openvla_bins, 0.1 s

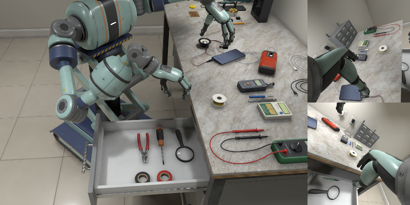R 85 -35 1001, 24 76 61, 95 -6 -29, 43, tips 15 17 124, 21 77 126, 4 75 125, -12 77 122. L 244 -258 1091, -2 75 66, -77 -43 48, 96, tips 15 12 123, 21 -106 124, 4 -106 125, -13 -107 122. Camera 975, 2 -75 -66

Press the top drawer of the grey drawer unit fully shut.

113 137 134 128 130 118 95 128 129 128 128 126 128 128 127 128 128 127 128 128 128 128 128 128 128 255 128 128 128 128 128 128 128 128 128 128 128 128
